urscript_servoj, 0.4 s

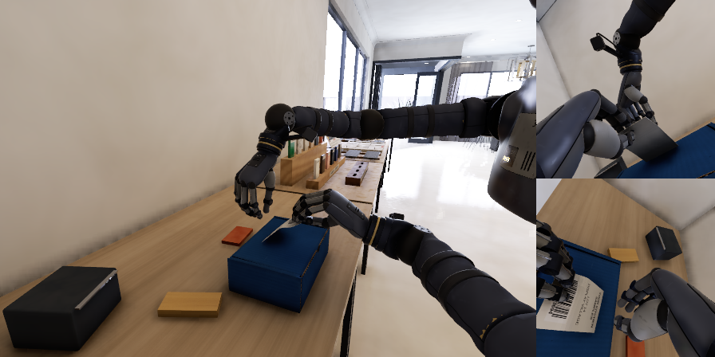R joints 84 3 -79 55 84 -67 -12, 635 75 988, -6 -12 -99, 47 87 -14, 12, tips 15 33 124, 21 60 126, 4 60 126, -12 61 122, -28 63 109. L joints 38 44 -77 123 -58 -67 97, 538 100 995, 90 -13 -42, -42 6 -91, 0, tips 15 -43 123, 21 -53 124, 4 -54 125, -12 -51 120, -28 -52 110. Torso joints 701. Base. Camera 456 640 1228, 27 -93 -26, -96 -28 0
servoj([1.4643, 0.0609, -1.3724, 0.9629, 1.4707, -1.1685, -0.2070]) # right
rq_move(224) # right
set_thumb([0.015, 0.033, 0.124]) # right
set_index([0.021, 0.060, 0.126]) # right
set_middle([0.004, 0.060, 0.126]) # right
set_ring([-0.012, 0.061, 0.122]) # right
set_little([-0.028, 0.063, 0.109]) # right
servoj([0.6578, 0.7738, -1.3416, 2.1441, -1.0047, -1.1717, 1.6929]) # left
rq_move(255) # left
set_thumb([0.015, -0.043, 0.123]) # left
set_index([0.021, -0.053, 0.124]) # left
set_middle([0.004, -0.054, 0.125]) # left
set_ring([-0.012, -0.051, 0.120]) # left
set_little([-0.028, -0.052, 0.110]) # left
set_torso([0.701])
set_base([0.000, 0.000, 0.0000])

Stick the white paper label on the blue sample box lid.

servoj([1.4037, 0.1119, -1.4090, 1.1138, 1.4050, -1.1193, -0.1005]) # right
set_thumb([0.015, 0.034, 0.124]) # right
set_index([0.021, 0.060, 0.125]) # right
set_middle([0.004, 0.061, 0.126]) # right
servoj([0.6209, 0.7660, -1.3819, 2.0804, -1.0929, -1.1773, 1.7746]) # left
set_thumb([0.014, -0.048, 0.121]) # left
set_index([0.021, -0.047, 0.122]) # left
set_middle([0.005, -0.051, 0.123]) # left
set_ring([-0.012, -0.052, 0.120]) # left
set_base([0.000, 0.000, -0.0002])
